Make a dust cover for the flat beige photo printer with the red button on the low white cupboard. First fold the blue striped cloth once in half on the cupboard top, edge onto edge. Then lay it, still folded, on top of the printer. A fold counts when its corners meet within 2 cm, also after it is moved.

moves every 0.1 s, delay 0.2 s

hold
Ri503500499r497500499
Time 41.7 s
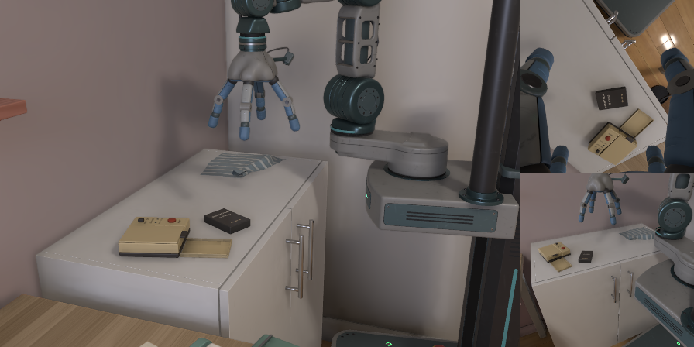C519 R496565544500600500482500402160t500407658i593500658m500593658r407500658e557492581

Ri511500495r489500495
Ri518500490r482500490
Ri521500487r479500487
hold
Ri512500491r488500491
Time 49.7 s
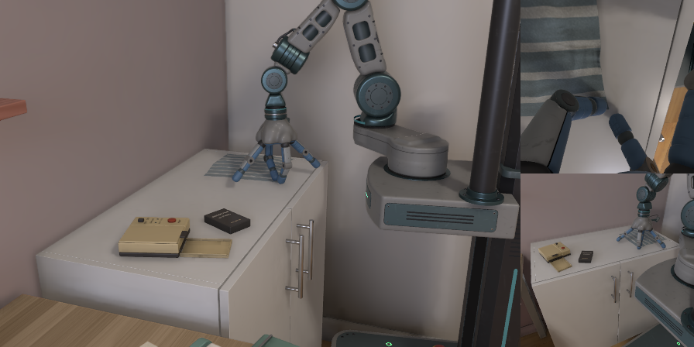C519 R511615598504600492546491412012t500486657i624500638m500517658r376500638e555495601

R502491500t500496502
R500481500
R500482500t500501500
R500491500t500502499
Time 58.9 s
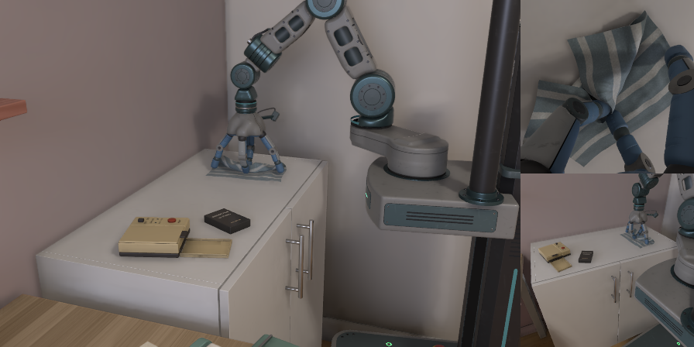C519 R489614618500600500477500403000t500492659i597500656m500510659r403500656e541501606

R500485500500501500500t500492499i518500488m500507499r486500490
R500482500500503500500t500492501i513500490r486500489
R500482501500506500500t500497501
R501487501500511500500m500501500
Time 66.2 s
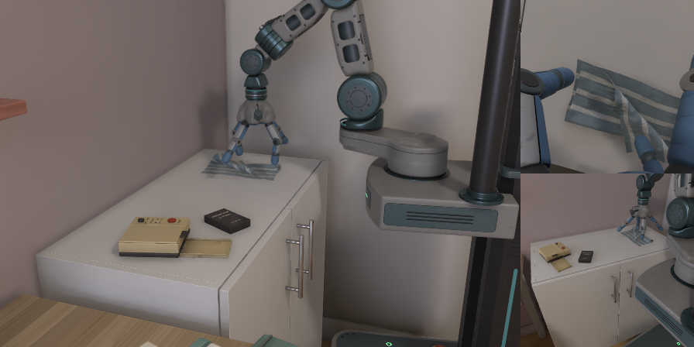C519 R496605616500600499423501564108t500437657i624500638m500564657r376500638e549494598

R500498505500487501500t500512500m500488500
R500499504500488501500t500512500m500488500
R501499504501488501500t500512500m500488500
R501500505501487501500t500512500m500488500
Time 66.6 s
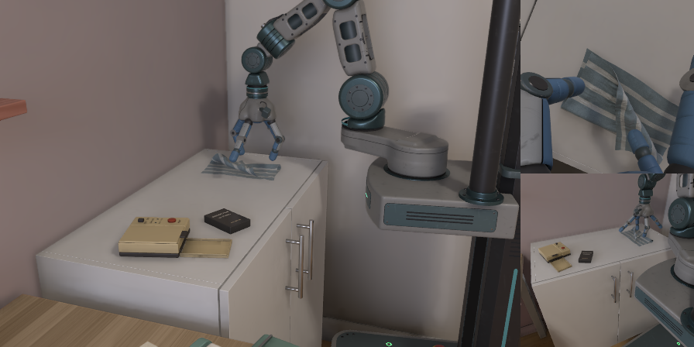C519 R497604618499600499413500550082t500451657i624500638m500552657r376500638e550494599

R500500505500487501500t500512500m500488500
R500500505500488500500t500512500m500488500
R500500504500488500500t500512500m500488500
R500501504500487501500t500512500m500488500
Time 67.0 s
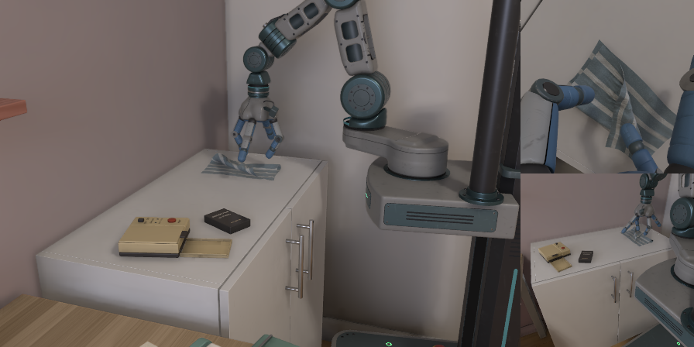C519 R497604620498600499405498531049t500468658i624500638m500536658r376500638e551494600

R501501505500487501500t500510500m500488500
R501501505501488501500t500506500m500489500
R500501504501488501500t500503500m500495500
R500502504500487501500t500502499m500498499
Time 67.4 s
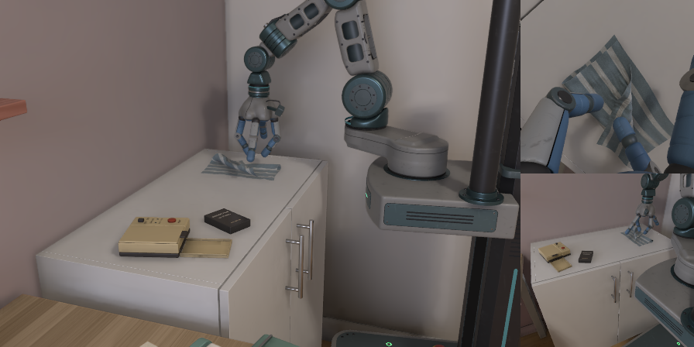C519 R497604622497600499401497512021t500482658i624500638m500522658r376500638e552495602

R500502505500487501500t500505498i499500501m500494497r502500502
R500502505500488501500t500501500i500500499m500498500r500500501
R500502505500487501500t500499501
R500502505500487501500i501500499r499500499
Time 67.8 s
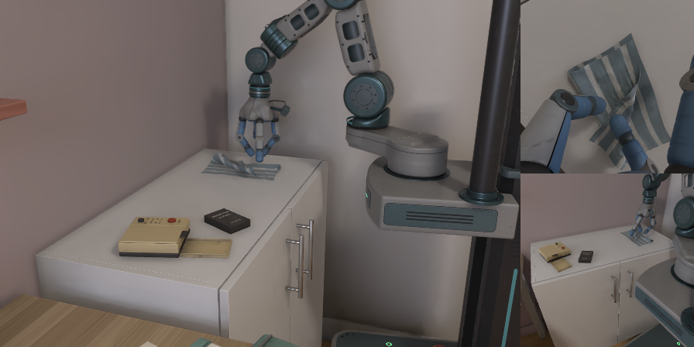C519 R497605624496600499400496493011t500486656i623500639m500516656r377500639e552495604

R500503505500487501500
R500503504501488501500
R500504505501488501500
R500505505500488501500
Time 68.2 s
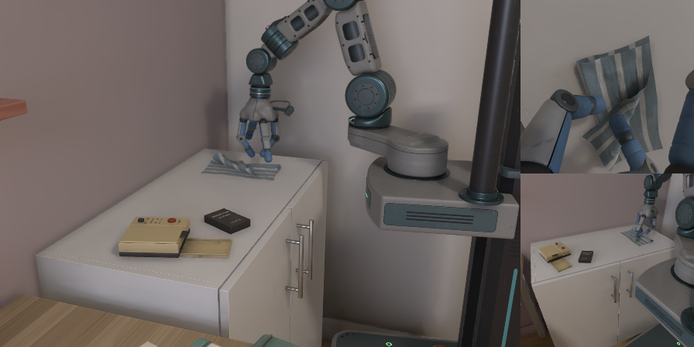C519 R497606626495600498404494474013t500484658i624500638m500516657r376500638e552495606

R499513503500493500500
R500520501500498500500
R500520499
R501514500
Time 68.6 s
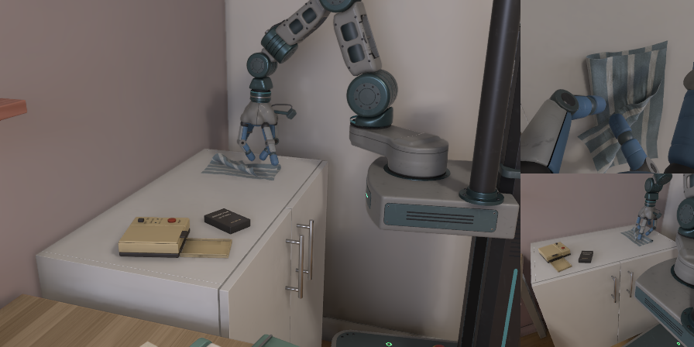C519 R497610628494600497408494462013t500484658i624500638m500516657r376500638e550497608

R501509500
R500507500
hold
R499505500t500497502
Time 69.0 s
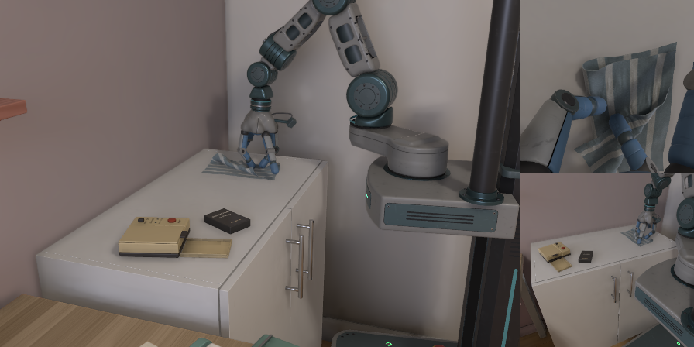C519 R497615628494600497408494462011t500486657i624500638m500516657r376500638e546498610

Rt500495502
hold
R498505499t500487502m500506500
R489505495501500498500t500474502m500521500
R479505491501500497500t500461501m500535499
R473505488501500497500t500445498m500549496
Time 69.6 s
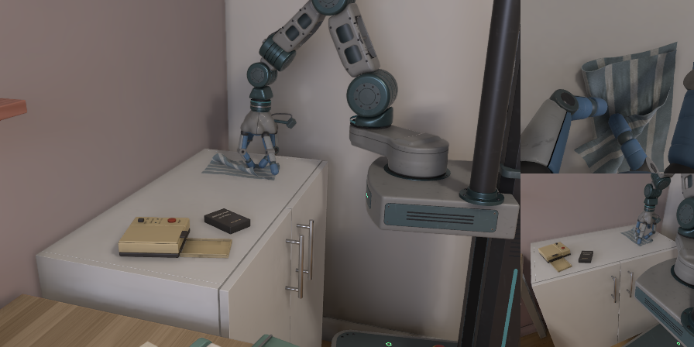C519 R497616628494600498408494462010t500487656i624500638m500516657r376500638e546498610

R473506488t500442495m500548496
R474506489t500446492m500537499
R476504490t500456490m500532500
R485497493t500486500m500525500
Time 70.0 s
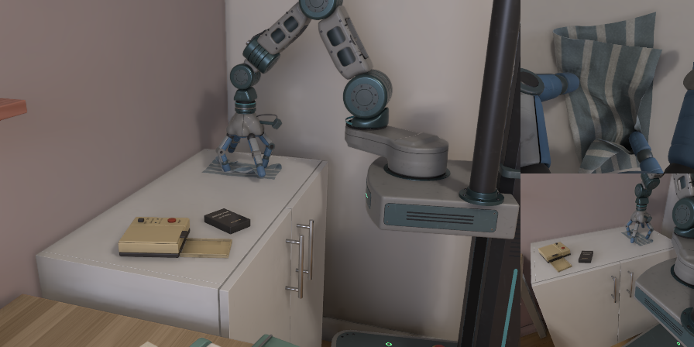C519 R488616624498600499408498461093t500443655i624500638m500555656r376500638e537501606

R494489496t500505507m500518499
R498477499t500515509m500506500
R500471500t500511506m500495502
R500480500m500491503
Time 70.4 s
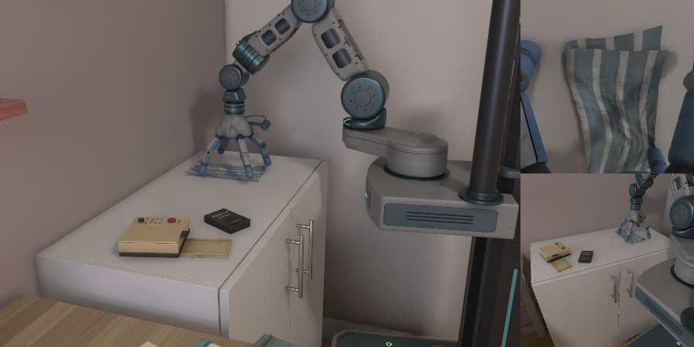C519 R480615620498600499408498462160t500399651i624500638m500597655r376500638e533502605

R500493500500500499500m500492502
hold
R500500500t500501500
Rt500506500m500494500
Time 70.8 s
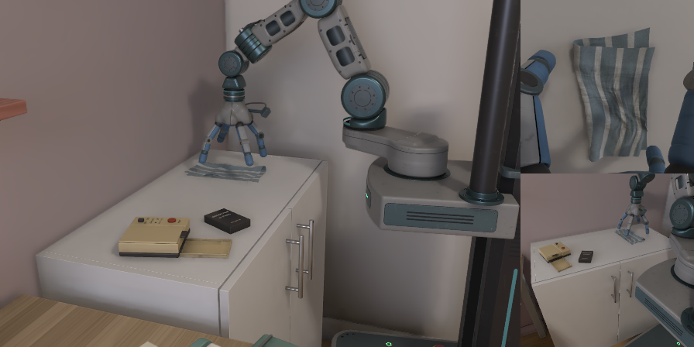C519 R480607620498600499408498462160t500410657i624500638m500592657r376500638e537500603

R500500496t500512500m500488500
R501501491t500512500m500488500
R501501487t500512500m500489500
R501500486t500512500m500489500
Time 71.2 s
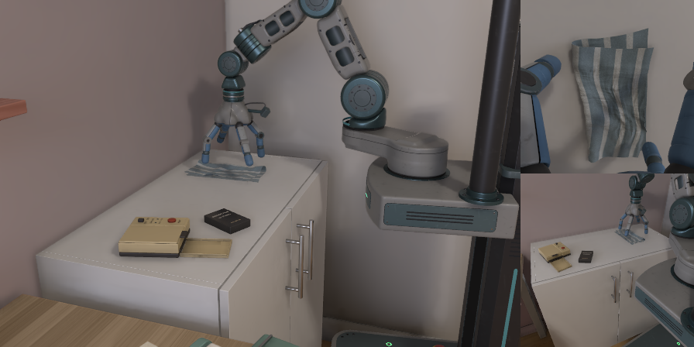C519 R480607619498600499408498462143t500419658i624500638m500582658r376500638e537500603

R502500484t500512500m500489500
R502501483t500512500m500489500
R502501482t500512500m500489500
R502500481t500512500m500489500e504498495
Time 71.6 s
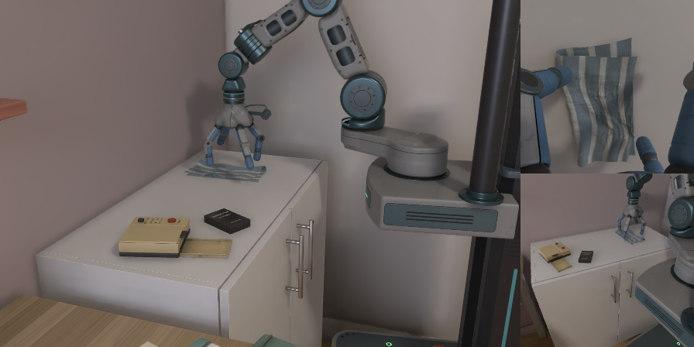C519 R480607614498600499408498462118t500432658i624500638m500570658r376500638e538499600

R502500481500500501500t500512500m500489500
R502501483t500512500m500488500
R501501484t500512500m500488500
R501501486t500512500m500488500
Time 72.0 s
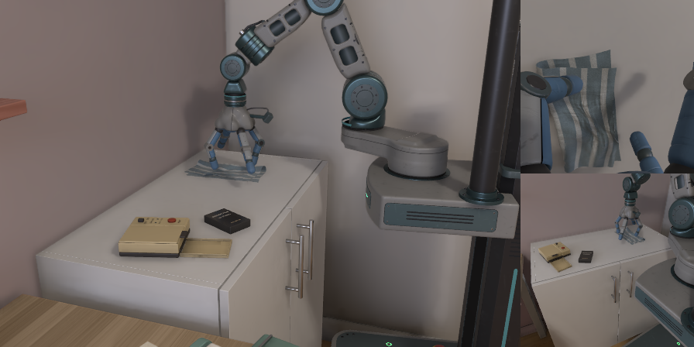C519 R481607605497600500408497462087t500449658i624500638m500556658r376500638e539498598

R502500488t500511500m500487500
R502500490t500506500m500487500
R501500491t500502499m500496499
R500500492t500507498i497500503m500491497r502500502
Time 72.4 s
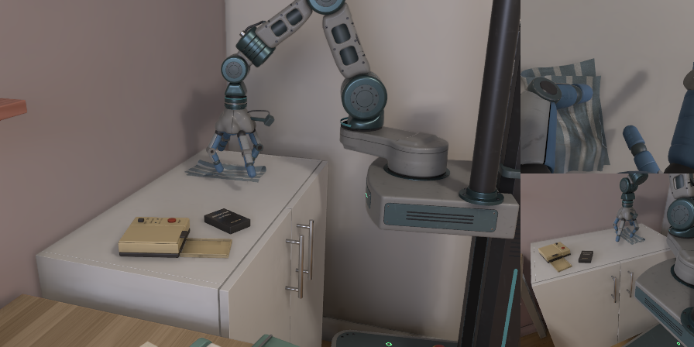C519 R482608599497600499408497462058t500464658i624500638m500541658r376500638e540497595

R500500492t500503500i499500500m500496499r501500500
R501500493t500506499i497500503m500490498r502500502
Rt500508497i493500506m500486495r506500505
R500500499t500497501i502500499m500502501r499500499
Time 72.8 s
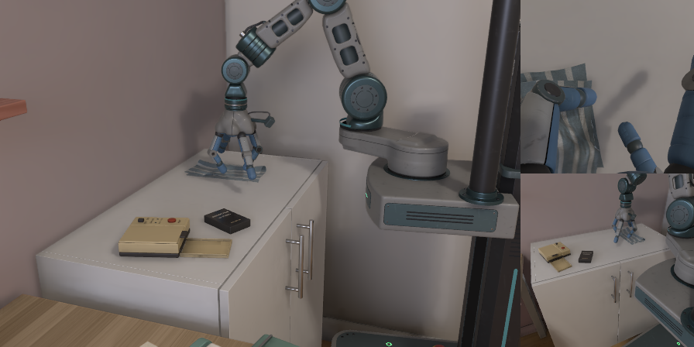C519 R482608596497600499408497462045t500469657i623500639m500533656r377500639e540497593

hold
hold
R501506500499500501500
R502512501
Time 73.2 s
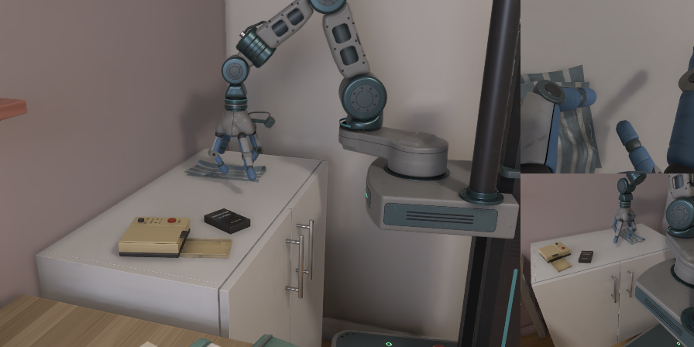C519 R482608595497600499408497462042t500469657i622500640m500530656r378500640e540497593

R502514501499500501500
R500513500
R500511500
R500509500
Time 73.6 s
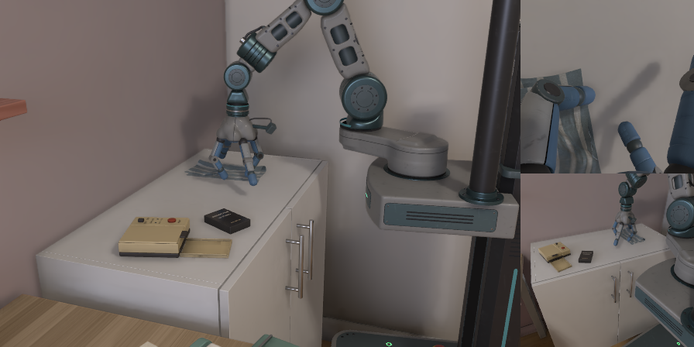C519 R483612596496600498408496462047t500467658i624500638m500533657r376500638e538497594

R501505500
hold
R503501499t500499500
R506501498
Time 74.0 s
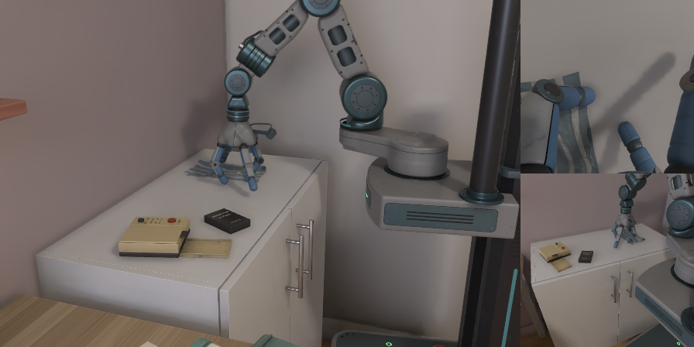C519 R483615596496600498408496462047t500467657i624500638m500533657r376500638e536498594

R508501497t500498500
R509501497
R509500498t500497501
R508500498
